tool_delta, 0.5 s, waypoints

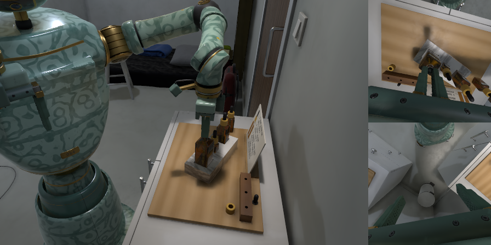R -314 286 378, 0 100 0, 76 0 66, 110. L 61 432 593, 0 100 0, 18 0 98, 10. Base. Camera 600, 0 56 83, 100 0 0

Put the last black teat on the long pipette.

R500500500 L496499484500500500510 B500500500
